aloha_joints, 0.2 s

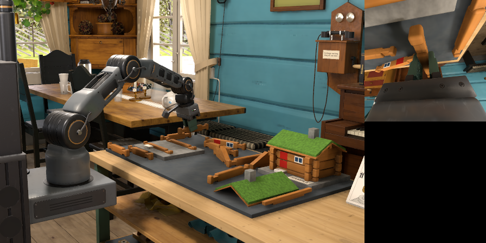R joints -16 49 62 -4 54 16, 674 164 82, 27 2 -96, -4 100 1, 17. Torso joints 447. Base. Camera -503 -1430 487, 57 80 -19, 82 -58 0
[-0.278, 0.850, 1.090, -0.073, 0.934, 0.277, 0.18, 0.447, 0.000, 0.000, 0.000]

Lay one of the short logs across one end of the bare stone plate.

[-0.242, 0.676, 1.381, -0.077, 0.825, 0.254, 0.00, 0.447, 0.000, 0.000, 0.000]
